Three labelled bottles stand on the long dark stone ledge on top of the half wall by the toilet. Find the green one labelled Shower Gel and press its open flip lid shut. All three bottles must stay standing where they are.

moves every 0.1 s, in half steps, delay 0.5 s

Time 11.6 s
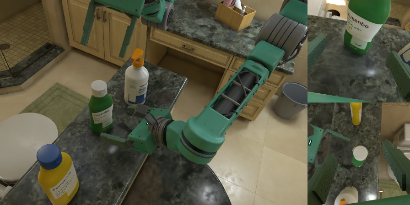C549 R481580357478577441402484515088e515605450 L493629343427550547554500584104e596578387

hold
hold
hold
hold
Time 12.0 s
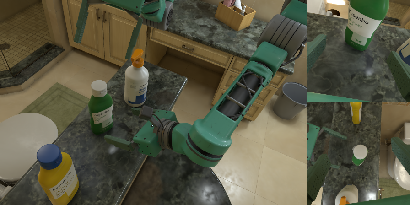C549 R481580357478578441402484515103e515605450 L493629343427550547554500584104e596578386

hold
hold
hold
hold
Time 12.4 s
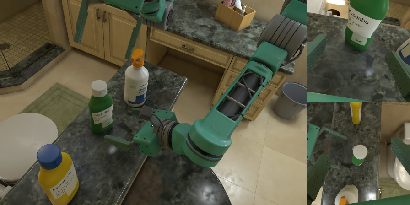C549 R481580357478578441402484515103e515605450 L493629343427550547554500584104e596578386

hold
hold
hold
hold
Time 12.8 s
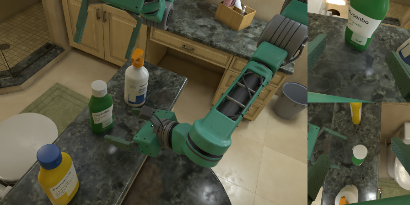C549 R481580357478578441402484515103e515605450 L493629343427550547554500584104e596578386

done
